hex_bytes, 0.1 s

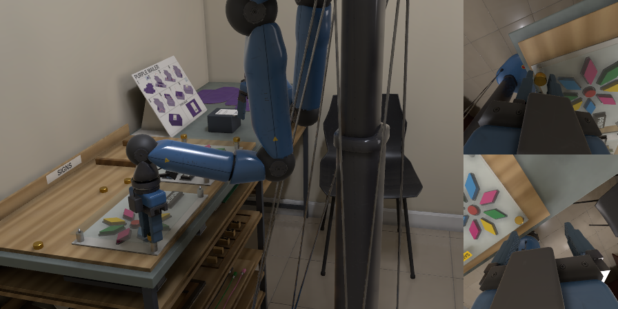R 39 560 1956, -12 97 22, 67 -9 74, 94. L -234 650 1205, 0 100 0, -66 0 75, 32. Base. Camera 1533, -2 35 94, 100 5 0

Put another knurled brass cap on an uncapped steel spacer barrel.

8008008008008008000007FF8007CD80080080096F800800800
